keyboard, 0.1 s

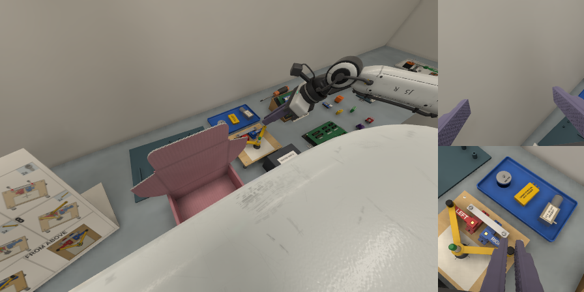R 189 405 417, -43 86 26, 51 0 86, 11. L -425 -4 68, 11 28 95, 98 13 -15, 128. Base. Head -30 54. Camera 510, 0 81 58, 100 0 0

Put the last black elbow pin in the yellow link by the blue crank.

R> f1 x11
